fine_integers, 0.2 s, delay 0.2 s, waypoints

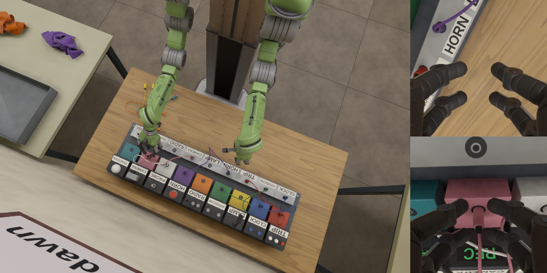R 611 -144 85, 46 1 -89, -1 100 0, 18, tips 18 -18 147, 18 17 146, -18 17 146, -18 -17 147. L 464 264 166, 0 0 -100, -88 -47 0, 24, tips 18 20 147, 18 -20 146, -18 -20 146, -18 20 147. Base. Camera 701 196 1237, -23 -10 -97, -40 92 0
61069,-14422,8543,-60,26597,81,1843,1842,-1755,14657,1842,1688,14631,-1842,1720,14648,-1842,-1699,14666,46357,26366,16637,-26938,16135,-69,2387,1843,1994,14664,1842,-1993,14626,-1842,-2041,14643,-1842,2015,14689,0,0,0

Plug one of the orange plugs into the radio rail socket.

59232,-14407,11143,-93,26625,29,2395,1842,-1996,14655,1842,2003,14635,-1842,2019,14661,-1842,-1996,14672,46272,26314,16679,-26917,16210,-26,2486,1843,1903,14612,1842,-2058,14625,-1842,-2039,14658,-1842,2034,14650,16,-81,7
